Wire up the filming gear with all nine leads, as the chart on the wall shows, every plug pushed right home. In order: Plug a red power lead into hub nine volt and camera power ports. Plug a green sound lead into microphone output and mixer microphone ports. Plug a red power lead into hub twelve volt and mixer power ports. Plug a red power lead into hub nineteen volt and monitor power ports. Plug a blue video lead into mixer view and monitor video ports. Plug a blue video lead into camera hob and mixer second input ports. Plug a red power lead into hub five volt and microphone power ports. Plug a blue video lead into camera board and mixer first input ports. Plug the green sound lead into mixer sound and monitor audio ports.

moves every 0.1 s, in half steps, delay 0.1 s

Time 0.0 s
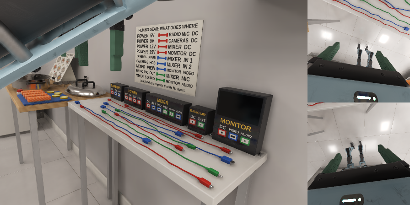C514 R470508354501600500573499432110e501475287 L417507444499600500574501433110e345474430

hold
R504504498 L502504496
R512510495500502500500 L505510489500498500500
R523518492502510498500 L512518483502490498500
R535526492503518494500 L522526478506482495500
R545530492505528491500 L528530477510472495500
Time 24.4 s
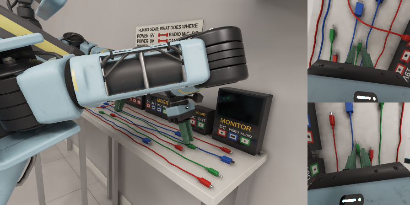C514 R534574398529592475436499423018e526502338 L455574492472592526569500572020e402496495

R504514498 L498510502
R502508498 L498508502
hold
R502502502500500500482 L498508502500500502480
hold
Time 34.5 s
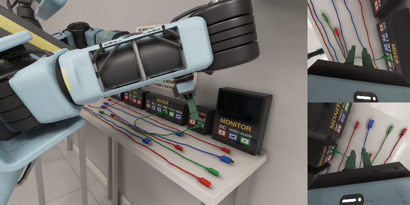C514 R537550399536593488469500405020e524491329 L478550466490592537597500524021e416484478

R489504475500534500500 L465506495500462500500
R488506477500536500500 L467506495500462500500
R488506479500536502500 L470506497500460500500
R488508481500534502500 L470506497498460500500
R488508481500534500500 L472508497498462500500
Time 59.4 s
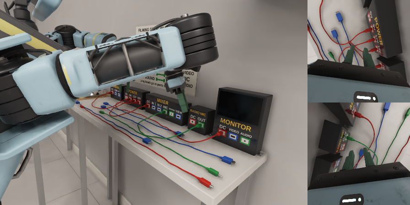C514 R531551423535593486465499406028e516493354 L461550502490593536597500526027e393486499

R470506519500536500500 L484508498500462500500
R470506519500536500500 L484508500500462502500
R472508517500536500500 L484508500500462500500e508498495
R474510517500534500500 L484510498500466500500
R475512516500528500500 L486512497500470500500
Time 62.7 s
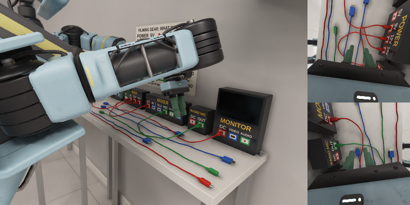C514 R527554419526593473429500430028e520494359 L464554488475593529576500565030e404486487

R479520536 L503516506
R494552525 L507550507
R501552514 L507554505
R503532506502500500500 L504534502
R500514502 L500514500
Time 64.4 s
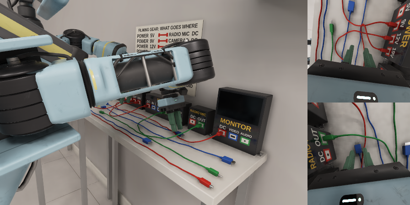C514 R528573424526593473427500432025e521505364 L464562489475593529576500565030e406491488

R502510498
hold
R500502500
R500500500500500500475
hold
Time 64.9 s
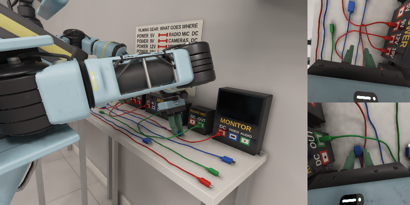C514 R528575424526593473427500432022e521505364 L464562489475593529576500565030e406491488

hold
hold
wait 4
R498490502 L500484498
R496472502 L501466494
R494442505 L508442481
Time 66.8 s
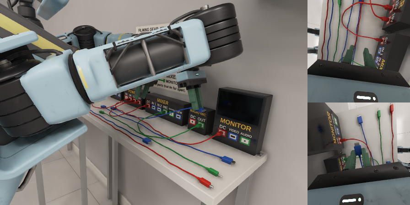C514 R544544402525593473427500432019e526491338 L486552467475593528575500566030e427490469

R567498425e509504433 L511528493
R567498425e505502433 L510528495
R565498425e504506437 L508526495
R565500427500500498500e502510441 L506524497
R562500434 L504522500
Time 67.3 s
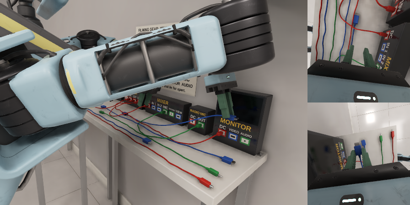C514 R562543381525593473427500432019e527493321 L489559466475593529576500565030e430494468

R547498449 L502516502
R529500467 L502510500
R513500485 L500504500
hold
hold
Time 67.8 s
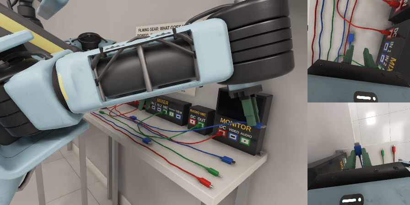C514 R571543371526593473427500432019e527495315 L490562466475593529576500565030e430496468

hold
hold
L494504499500500500497
L483508496500498500500
L469516491500496500497
L459524490500494500500
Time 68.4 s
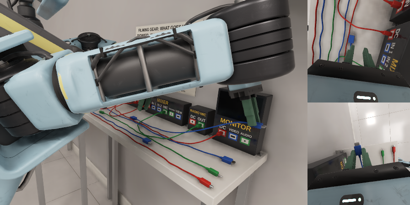C514 R571543371526593473427500432019e527495315 L487563465475593528575500566026e429495470

L463536496500494500500
L474546501500494500500
L482542504
L490530505
L494518505
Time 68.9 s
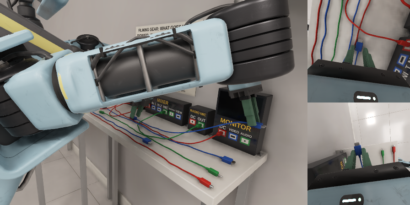C514 R571543371526593473427500432019e527495315 L480573465474593528572500569026e426498475

L498510502
L498510502500500500474
hold
L498508504500500500500
hold
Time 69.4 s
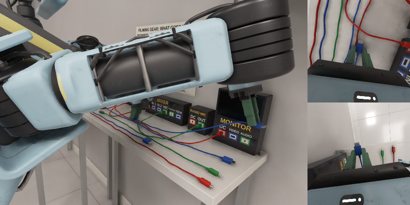C514 R570543371526593473427500432019e527495315 L479574465474593527572500569019e426499475

hold
hold
L501496506
R502500504500498500500 L503478508
R503500506500492500500 L511450509500508500500
R503500508500482500500 L519428508500518500500
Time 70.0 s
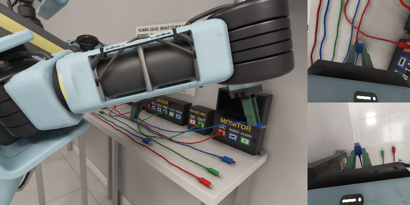C514 R571543372526593473429500430019e528495315 L480569466475593528574500568019e425496475

R503500510500474500500 L523432506500528500500e499464486
R503500512500468500500 L526450503500536500500e500468484
R501500514500464500500 L528464501502540500500e503478486
R497500514500464500500 L530472497502540500500e505490489
R495502515500464498500 L529476491500538500500
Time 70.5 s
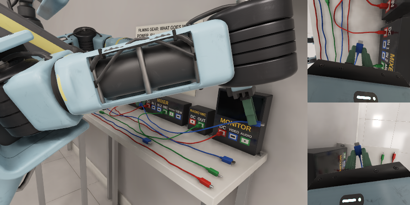C514 R571543375533593481452499412019e527495313 L487556466484592535591500541019e425489471

R496502517500464498500 L531480489500538500500
R492504517500464500500 L535486485500540500500
R490504517500464500500 L536488480500540500500
R490506517500464500500 L536492476500538500500
R488508519500464500500e497498488 L536494474500538500500
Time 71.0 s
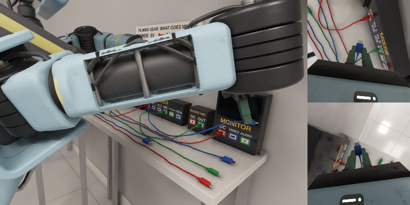C514 R569544380538592493484499401019e527497309 L496552462497592538600501506019e428489468

R486508521500464500500 L535498470500538498500
R486508519500464500500 L535500470500538498500
R486512519500464500500 L535502468500540500500
R486516517500464500500 L535506468500540500500
R484516518500464500500 L535508468500538500500
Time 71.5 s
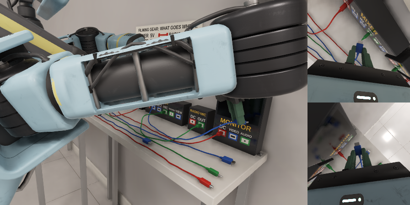C514 R565548385538592506518499402019e527498307 L506552454511592537595501469019e431491464

R486516517500464500500 L533510471500538500500
R486520517500464500500 L529512471500540498500
R487524515500464500500 L528514473500540498500
R487526515500464500500 L526518475500538500500
R489532515500466500500 L524524480500536500500
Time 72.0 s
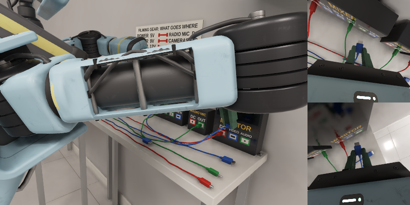C514 R562553390534592518550498413019e527501305 L514556446523592531578502437019e433494463

R495550515502472500500e502514496 L525538484500532500500
R500564516502478500500 L525550489500524500500e513528493
R501556512500488500500 L518546496500512498500
R505536508 L510532501500504498500
R502518504 L502516504
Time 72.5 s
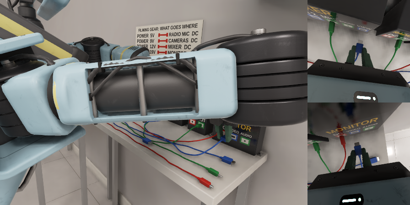C514 R562566393530592523564499423019e528505306 L519566444528592526565502424019e436501462

R500506500 L500506502
L500500500
hold
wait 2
R502498502 L502498502
R504498504 L504496504
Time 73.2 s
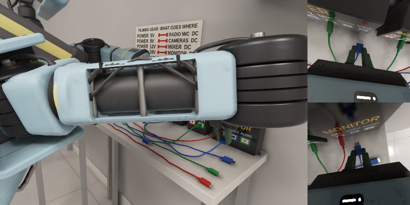C514 R562567393530592523563499423019e528506306 L519567445528592526565502424019e436501462

R509498507500498500500 L509494507
R513498511 L513494511502500500500
R517498512 L518496516
R517500514 L520500516
R516500515 L518500516
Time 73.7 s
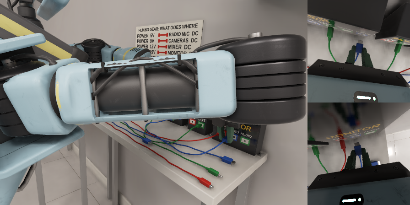C514 R565567395530593523564499423019e529506309 L523566447528592527565503424019e437502460

R514498515 L515500513
R513498513 L513500513
R515500511 L513500513
R517500514 L518502516
R522502518 L520502518
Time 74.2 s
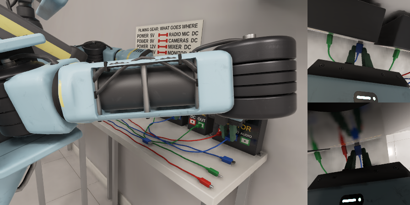C514 R567566398529593523564499423019e530506313 L525565450527593526565503424019e439505458

R524502518 L520502518
R526502520 L522502518
hold
R524502520 L513502511
R519502514 L509502507
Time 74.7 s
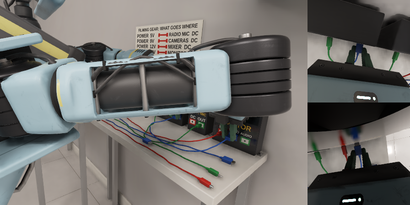C514 R567566398527594521564498423019e530506314 L527565451527593526565503424019e440506457

R513502509 L502502502
R511502509 L502502502
L502502502
hold
hold
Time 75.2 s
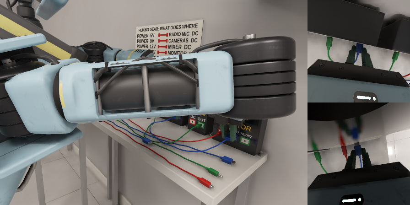C514 R567566398529593522564498423019e530506313 L526566451528592527565502424019e439505458

hold
hold
L504502504
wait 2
R504502504 L502502502
R498502498 L500502500
R498502496
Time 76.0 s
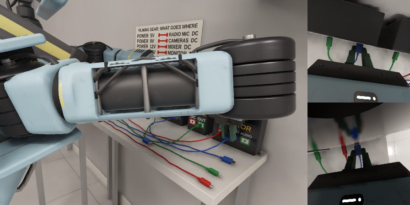C514 R567567398530593523564499423019e530506311 L526566451528592527565502424019e439504458

L498502500
R498500498
hold
hold
hold
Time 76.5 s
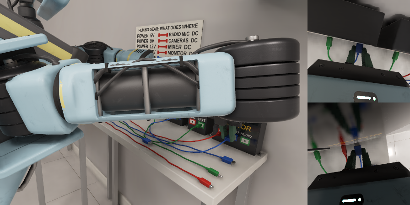C514 R567567397530592523564499423019e529506311 L526566451529592527565502424019e439504459

L505502506
L511502511
L518504516
L522504522
L522504522502498496500
hold
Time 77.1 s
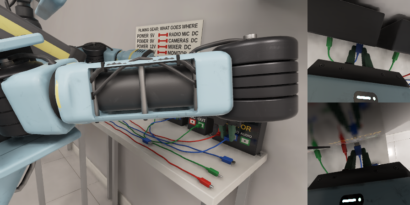C514 R566566397530592523564498423019e529506311 L527565451526593526565503424019e440506456

hold
hold
L516504515
L509504509
L507504507
hold
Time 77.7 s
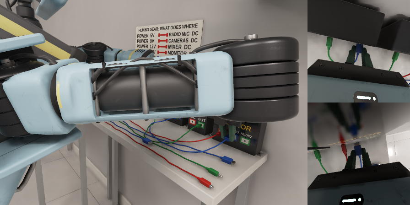C514 R567566397530592523564499423019e530506311 L527565451527593526565503424019e439505458

hold
R502504502
R504506502498500502500 L507504505
R509506505496500504500 L505504506
R511504509 L504504504
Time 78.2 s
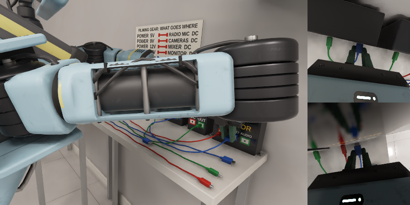C514 R567567397529593522564499423019e530506312 L527566451528592527565502424019e439505458

R509502507 L502502504
R507502505 L502502502
R507502505
hold
hold
R511502509
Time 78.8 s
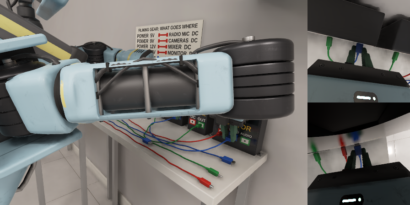C514 R568567398528594521564499423019e530506313 L527566451528592527565502424019e439505458

R515502513
R517502514
R520502516
R520502518
R522502518
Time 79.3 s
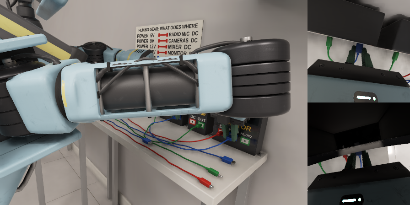C514 R569567399527594520564498423019e530506316 L527566451528592527565502424019e439505458

R522502518
hold
R515502511
R507502505
R507502505
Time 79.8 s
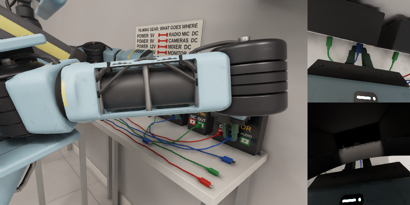C514 R569567399526594520564498423019e530506315 L527566451528592527565502424019e439505458

R507502505
hold
hold
R502502502500500500500
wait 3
R500500500
hold
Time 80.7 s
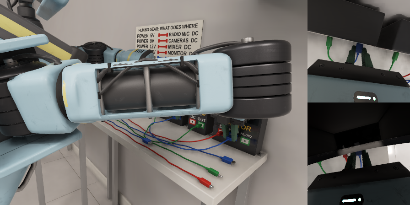C514 R569567399527594521564499423019e530507315 L527566451528592527565502424019e439505458

hold
hold
R500500500500500500510 L502502502500500500510
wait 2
L500502500
R500498500 L498498500
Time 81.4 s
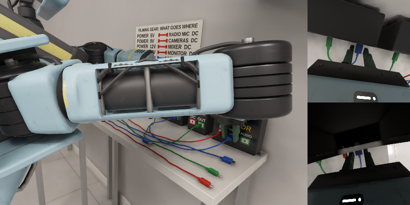C514 R569567399527594521564499423029e530506314 L527566451528592527565502424029e439505458

R502490502 L496490500
R502478502502500498500 L492478501
R496462496502502498500 L478462506500498500500
R491452489500506500500 L461450514500494500500
R486450483500516500500 L442450526500482500500
